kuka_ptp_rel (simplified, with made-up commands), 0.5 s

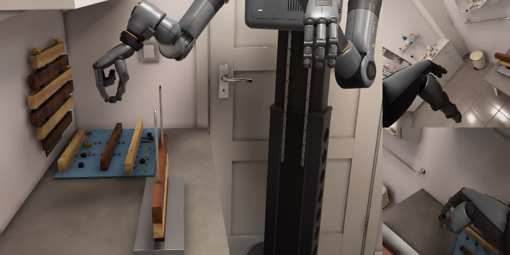R joints 30 26 -24 93 2 -93 76, 653 -253 350, 9 8 -99, 68 -73 0, 5, tips 16 30 124, 25 59 125, 6 44 67, -13 41 60. L joints 20 8 -12 128 -10 -115 30, 509 216 464, 0 0 -100, -94 -33 0, 96, tips 17 13 122, 29 -106 123, 6 -107 125, -18 -107 121. Torso joints 896. Camera 1424 490 627, -79 -51 -33, -54 84 -2

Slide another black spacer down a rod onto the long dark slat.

R: PTP_REL {A1 11.24, A2 -7.26, A3 -6.14, A4 -7.06, A5 1.71, A6 -0.95, A7 -1.43}
R: GRIP(0.0)
L: PTP_REL {A1 0.02, A2 -0.01, A3 -0.01, A4 0.03, A5 -0.02, A6 -0.05, A7 0.00}
